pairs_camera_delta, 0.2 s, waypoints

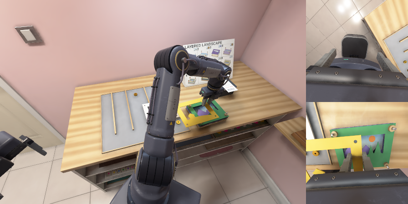R 312 7 783, 0 67 74, 95 -23 22, 27. L -362 191 367, 0 67 74, 43 -67 61, 110. Base. Head -64 48. Camera 691, 0 -67 -74

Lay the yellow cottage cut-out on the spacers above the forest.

R: position x=+26 y=+0 z=+0 rotation rx=+0.2 ry=+0.2 rz=-0.1 grip=-27 | L: position x=+0 y=+0 z=+0 rotation rx=+0.0 ry=-0.1 rz=+0.1 | base forward=+0 left=+0 turn_left=+0.0 | head pan=+0.1 tilt=+0.0
